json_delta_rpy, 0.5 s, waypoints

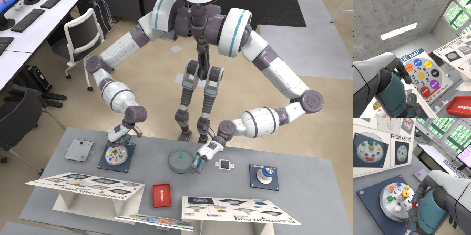R 679 -201 57, 3 -5 -100, 64 -77 6, 3, tips 24 41 133, 27 73 135, 9 55 78. L 701 249 175, 76 -13 -64, -63 12 -77, 14, tips 24 -34 133, 26 -83 136, 9 -54 93. Camera 1058 344 1104, -53 -26 -81, -42 91 -2

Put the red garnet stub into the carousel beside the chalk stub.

{"right": {"position": {"x": 1.6, "y": 0.2, "z": -9.1}, "rotation": {"roll": 0.0, "pitch": 0.1, "yaw": 0.0}, "grip": 0.00, "thumb": {"thumb_x": 1.9, "thumb_y": 12.2, "thumb_z": -5.3}, "index": {"index_x": 2.1, "index_y": -12.3, "index_z": -6.5}, "middle": {"middle_x": 0.0, "middle_y": 0.0, "middle_z": -0.1}}, "left": {"position": {"x": 0.2, "y": 0.8, "z": 0.3}, "rotation": {"roll": -0.3, "pitch": 0.3, "yaw": 0.1}, "thumb": {"thumb_x": 0.2, "thumb_y": 0.6, "thumb_z": 0.0}, "index": {"index_x": -0.2, "index_y": 0.0, "index_z": -0.1}, "middle": {"middle_x": 0.0, "middle_y": 0.0, "middle_z": 0.1}}}
